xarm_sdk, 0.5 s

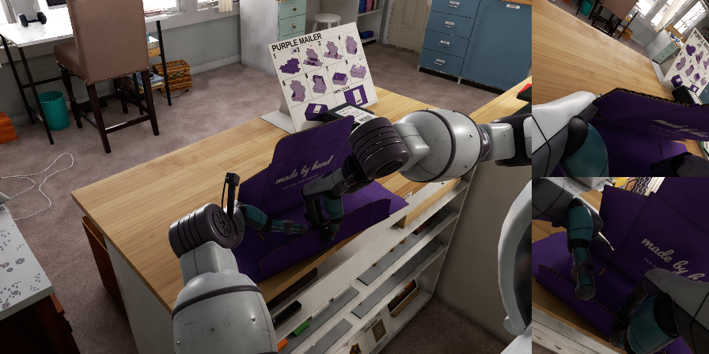R 503 -52 49, -16 1 -99, 99 -6 -16, 0, tips 22 48 153, 30 66 154, 6 65 154. L 583 8 68, -33 -85 -41, -90 15 40, 119, tips 21 36 139, 30 -151 139, 5 -150 140. Base. Camera 99 492 652, 61 -56 -57, -68 -74 0
right.set_servo_cartesian([502.5, -52.4, 49.4, -170.9, 0.0, 86.7])
right.set_gripper_position(0)
right.move_thumb(22.0, 48.0, 153.0)
right.move_index(29.9, 66.4, 154.0)
right.move_middle(6.0, 65.3, 153.6)
left.set_servo_cartesian([583.4, 8.1, 68.4, 135.3, -55.2, -60.6])
left.set_gripper_position(850)
left.move_thumb(21.2, 35.6, 138.7)
left.move_index(29.7, -150.8, 138.8)
left.move_middle(4.9, -149.9, 139.8)
base.move(0.0, 0.0, 0.0)

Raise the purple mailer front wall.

right.set_servo_cartesian([521.4, -55.4, 41.3, -158.9, -0.1, 86.5])
right.move_thumb(23.9, 72.0, 143.6)
right.move_index(29.1, 51.0, 147.3)
right.move_middle(6.1, 63.5, 152.8)
left.set_servo_cartesian([572.7, 16.1, 45.4, 155.8, -64.4, -81.2])
left.move_thumb(21.3, 35.5, 138.8)
left.move_index(29.6, -150.8, 138.7)
left.move_middle(4.2, -150.4, 141.0)
base.move(0.1, -0.1, 0.0)
